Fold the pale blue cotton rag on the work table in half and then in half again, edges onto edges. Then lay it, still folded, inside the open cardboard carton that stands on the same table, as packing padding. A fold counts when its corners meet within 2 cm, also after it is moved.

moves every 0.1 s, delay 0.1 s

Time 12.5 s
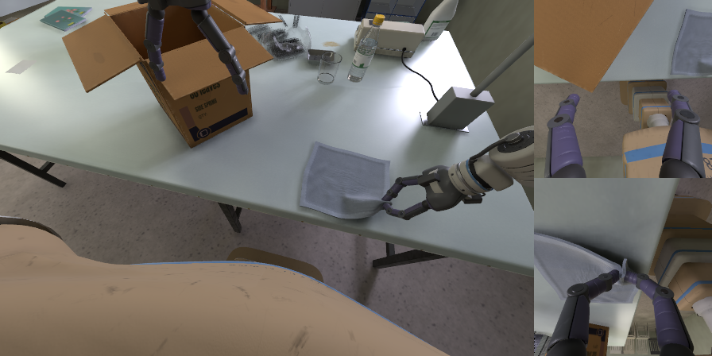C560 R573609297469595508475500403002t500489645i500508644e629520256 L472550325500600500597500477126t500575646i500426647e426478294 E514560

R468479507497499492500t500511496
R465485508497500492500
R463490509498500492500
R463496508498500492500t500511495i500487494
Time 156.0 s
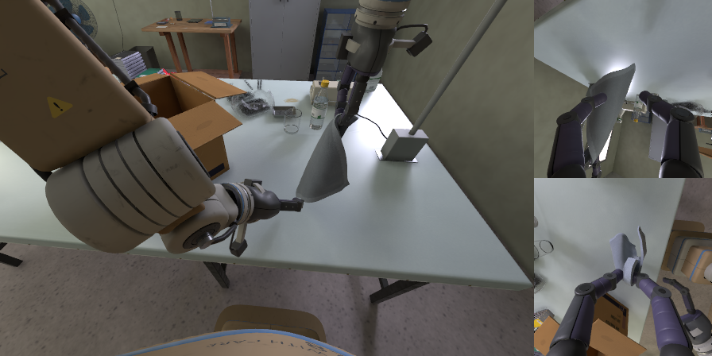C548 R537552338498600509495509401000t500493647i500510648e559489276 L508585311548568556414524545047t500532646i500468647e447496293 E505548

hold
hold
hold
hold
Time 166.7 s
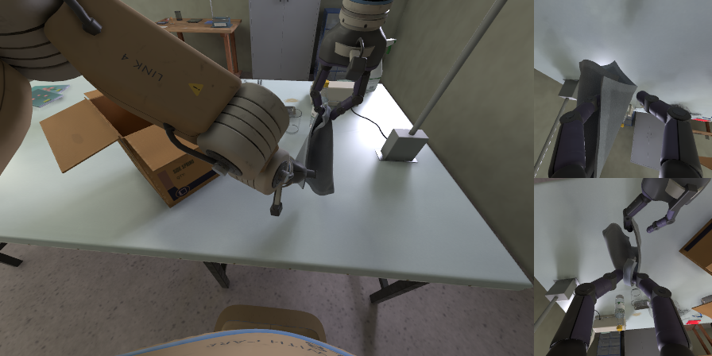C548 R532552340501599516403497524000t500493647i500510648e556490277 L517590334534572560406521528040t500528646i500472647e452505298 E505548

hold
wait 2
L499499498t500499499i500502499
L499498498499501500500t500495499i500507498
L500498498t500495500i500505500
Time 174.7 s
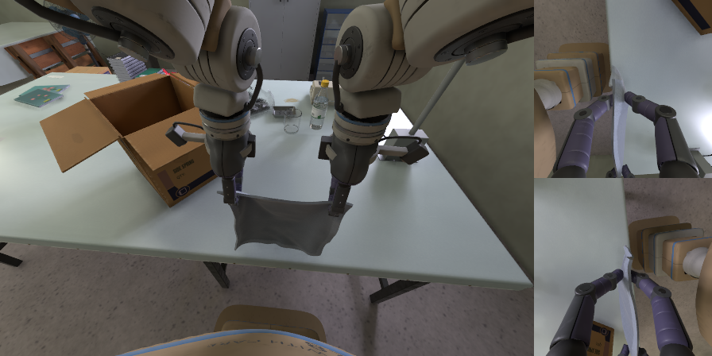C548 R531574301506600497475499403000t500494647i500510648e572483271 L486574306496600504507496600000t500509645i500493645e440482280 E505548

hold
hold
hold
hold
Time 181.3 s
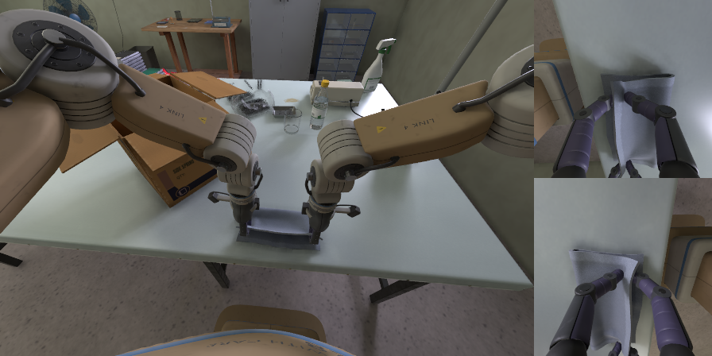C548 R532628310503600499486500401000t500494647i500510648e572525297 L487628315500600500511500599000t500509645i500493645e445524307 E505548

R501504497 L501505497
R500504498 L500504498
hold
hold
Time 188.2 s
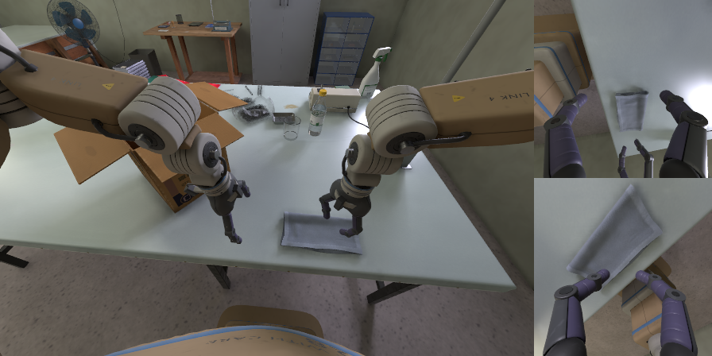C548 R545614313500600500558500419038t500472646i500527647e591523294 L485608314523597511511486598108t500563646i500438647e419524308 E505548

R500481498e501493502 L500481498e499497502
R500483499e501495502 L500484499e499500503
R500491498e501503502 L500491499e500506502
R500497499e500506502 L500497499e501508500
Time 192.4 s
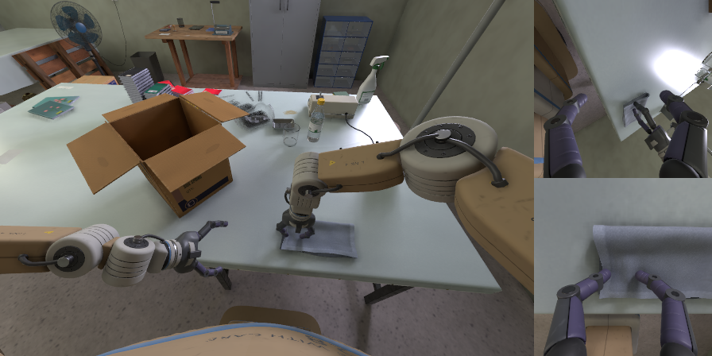C548 R523651321501600503599500488035t500474646i500526646e561547299 L468636305550576541508448585109t500563646i500438647e376568275 E505548

Rt500499500
Rt500504500i500496501
hold
Rt500501500i500499500
Rt500505499i500492498
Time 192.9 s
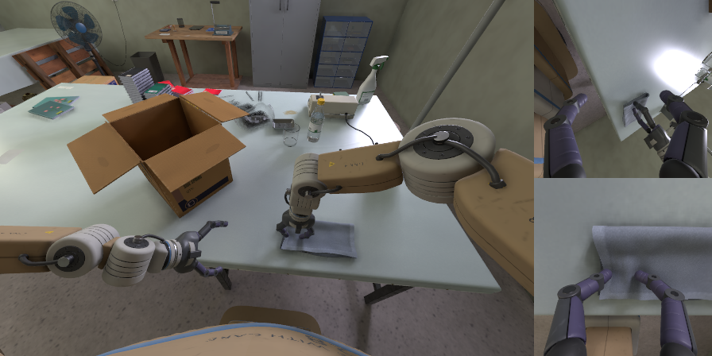C548 R523651321501600504599500488030t500477646i500524647e562547299 L468636305550576541508448585109t500563646i500438647e376568275 E505548

Rt500510497i500484495
Rt500514495i500480493
Rt500512496i500484494
R501500499t500508498i500489497
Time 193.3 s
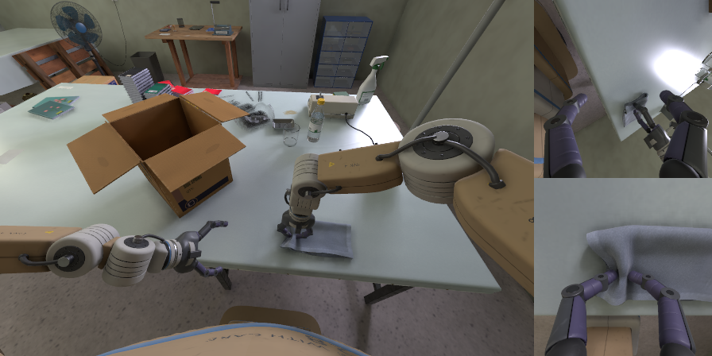C548 R523651321501600503599500488006t500487643i500510642e562548299 L468636305550576541508448585109t500563646i500438647e376568275 E505548

Rt500507499
Ri500491497
Rt500508498i500490497
Rt500508497i500489496
Rt500509497
Ri500488496
hold
Rt500509496i500488495
Rt500510496i500487495
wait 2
R502493499
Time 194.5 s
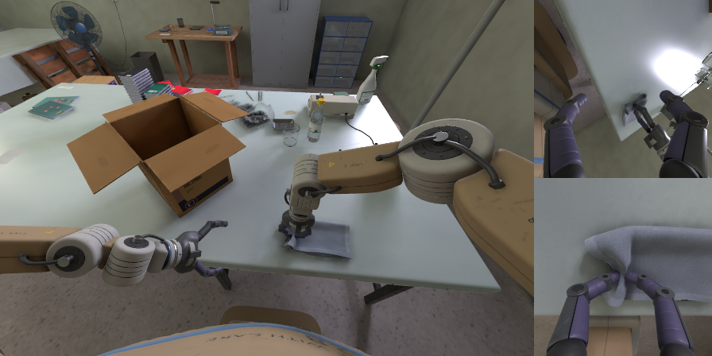C548 R523651321500600503599500488003t500489644i500509644e562547299 L468636305550576541508448585109t500563646i500438647e376568275 E505548

R504485499
R509477498t500511496
R514473497i500487494
R519474496i500486494
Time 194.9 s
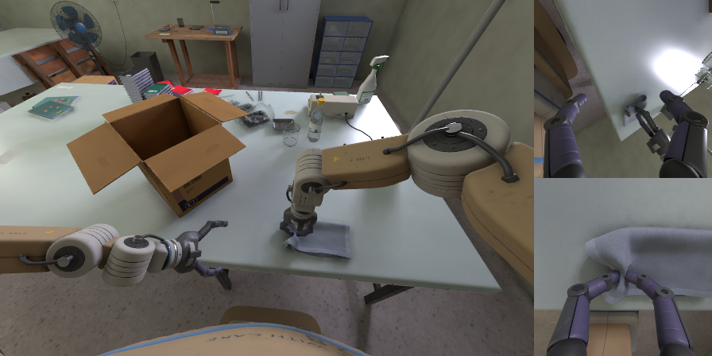C548 R525644320500600504599500488003t500489645i500509644e566541299 L468636305550576541508448585109t500563646i500438647e376568275 E505548

R524479496t500511495
R529485496
R531491495
R531499495
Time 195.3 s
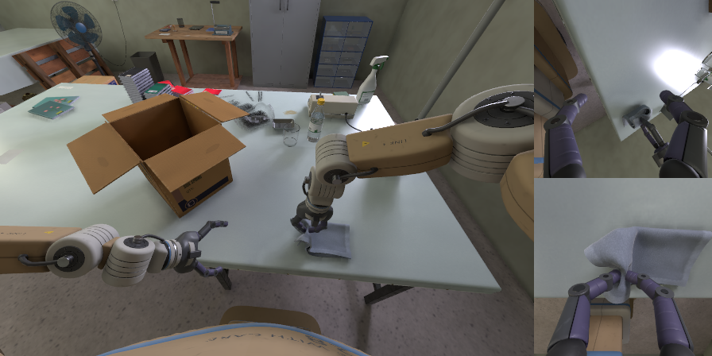C548 R535637319500600504599500488003t500489645i500509645e578536299 L468636305550576541508448585109t500563646i500438647e375568275 E505548

R530506495
R529512495
R527515495
R521516496
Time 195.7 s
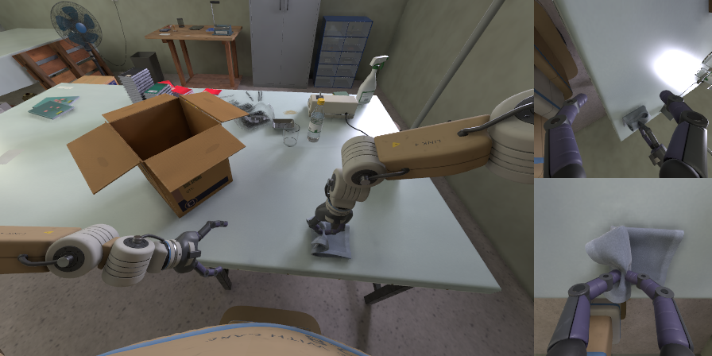C548 R547641318500600503599500488003t500489645i500509645e587538298 L468636305550576541508448585109t500563646i500438647e375568275 E505548

R516514497
R509508498
hold
R501499499
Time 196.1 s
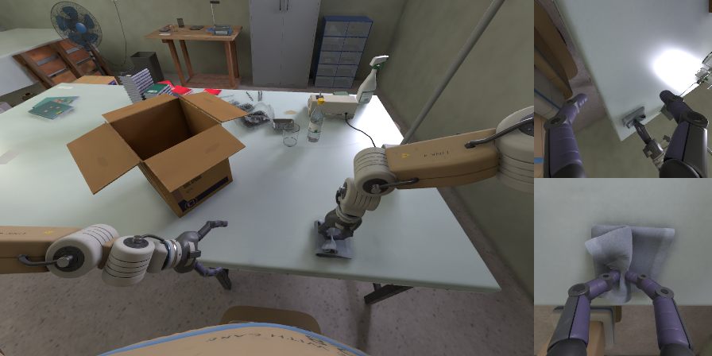C548 R552646317500600503599500488003t500489645i500509645e590540297 L467636305550576541508448585109t500563646i500438647e375568275 E505548

hold
hold
hold
R500499499
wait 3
R502500498
R503501497
R503501497t500507497i500491496
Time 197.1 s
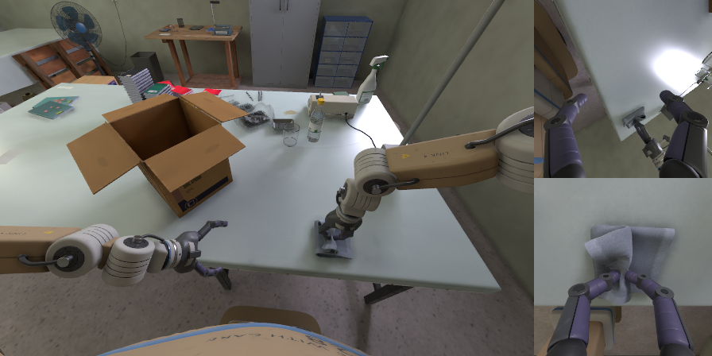C548 R553646317501600503599500488003t500489645i500509645e590540297 L468636305550576541508448585109t500563646i500438647e375568275 E505548

Rt500499500i500501500
Rt500494501i500508502
Rt500493501i500509502
Rt500493501i500508502
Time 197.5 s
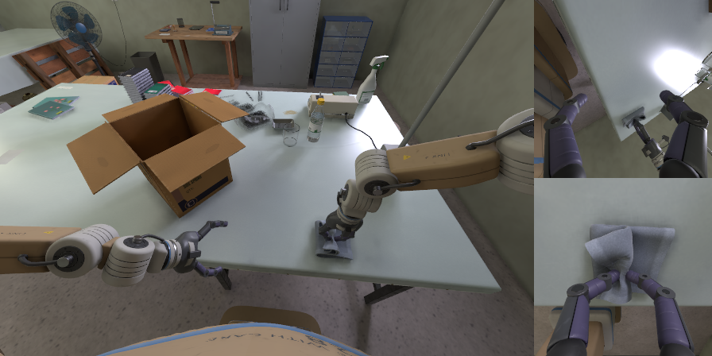C548 R553646317501600503599500488012t500485646i500514646e591541297 L468636305550576541508448585109t500563646i500438647e375568275 E505548

Rt500494501i500504501
Ri500501500
R500499499t500492500i500505500
R498499499t500492500
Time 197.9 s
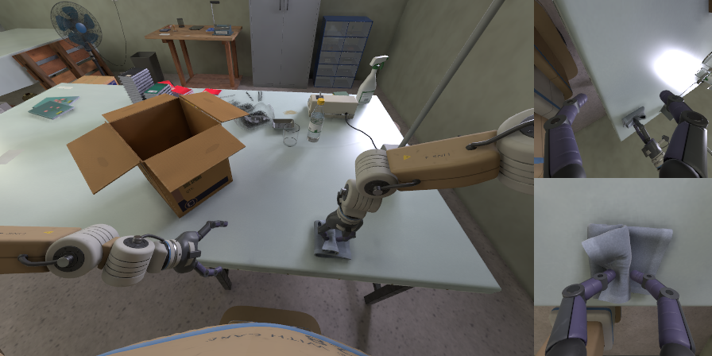C548 R553646317501600503599500488022t500480646i500519647e591541297 L468636305550576541508448585109t500563646i500438647e375568275 E505548

R496499500t500491500i500505500
R494499500t500489500i500507500
R493499500
R494499499
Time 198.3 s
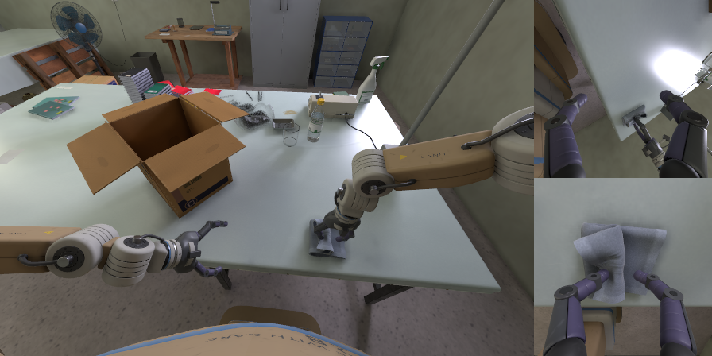C548 R551646317501600503599500488041t500468646i500526647e588541298 L468636305550576541508448585109t500563646i500438647e375568275 E505548

R496499499
R497499499t500499500
R500499499t500501500
R508499499t500502500
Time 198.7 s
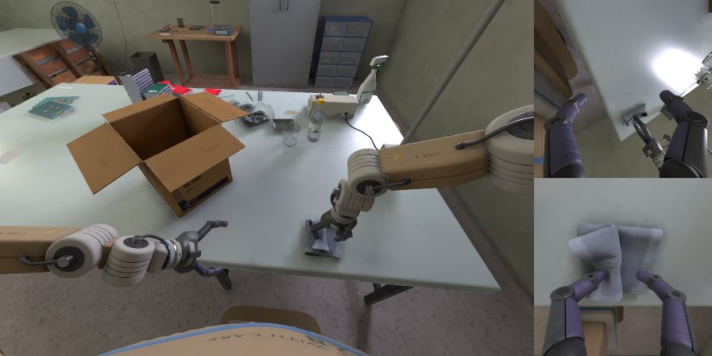C548 R549646317501600503599500488045t500467646i500528647e587541298 L468636305550576541508448585109t500563646i500438647e375568275 E505548

R516499498t500503500
R524499497t500503500
R528499496t500503500e525503492
R529497496t500503500e529505489
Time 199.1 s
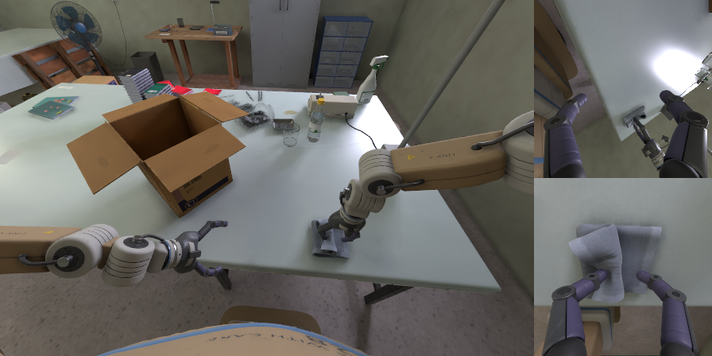C548 R558646316500600503599500488042t500469646i500528647e595541296 L468636305550576541508448585109t500563646i500438647e375568275 E505548

R530496495t500503500
R530495495t500503500
R529495495
R528493496
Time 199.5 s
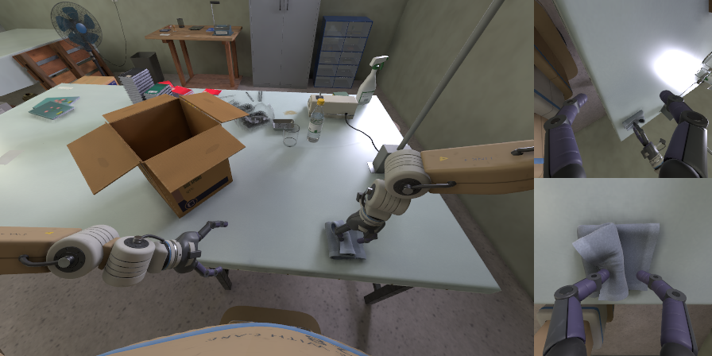C548 R570645315500600503599500488039t500472646i500528647e606541291 L467637305550576541508448585109t500563646i500438647e375569275 E505548

R526490496t500499500
R514485499499500500500e513496491
R499481503498500500500t500504500i500495500e501497499
R479485508496500500500t500504499i500494498e481498513
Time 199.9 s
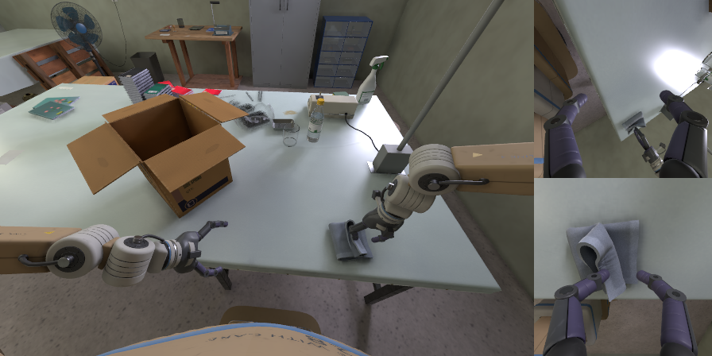C548 R575640315500600502599500488038t500473646i500527647e611538288 L467636305550576541508448585109t500563646i500438647e375568275 E505548

R464490514494500501500t500504500i500495500e464498521
R458495515493500501500t500503499i500494498
R457496515494500501500t500508498i500489497
R462497512495500501500t500502500i500497500
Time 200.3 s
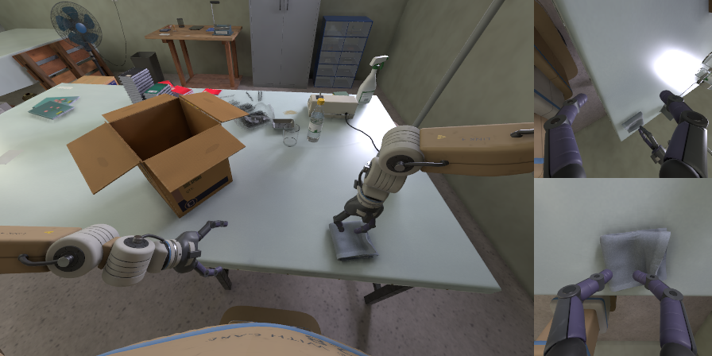C548 R560637321499600493599500488024t500478645i500519645e596538295 L468636305550576541508448585109t500563646i500438647e375568275 E505548

R470498509496500500500t500498501i500503501
R483498505t500496502
R494499501i500505501
hold
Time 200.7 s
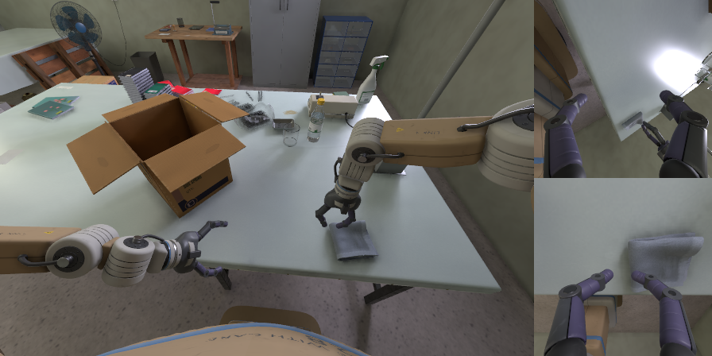C548 R551637323499599489599499488028t500477646i500521646e586539298 L468636305550576541508448585109t500563646i500438647e375568275 E505548

Ri500501501
R503499499500500501500
R509504498500498501500
R517509497499495500500
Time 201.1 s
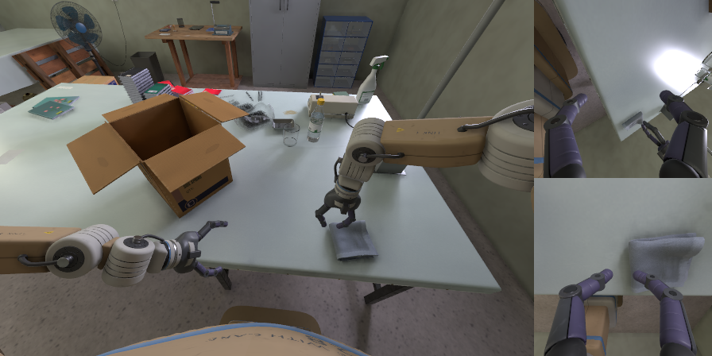C548 R553637323499599489599500489029t500477646i500523647e587540298 L468636305550576541508448585109t500563646i500438647e375568275 E505548

R524514497498492500500
R527517497498491501500
R523517497499493501500
R516516498500496500500
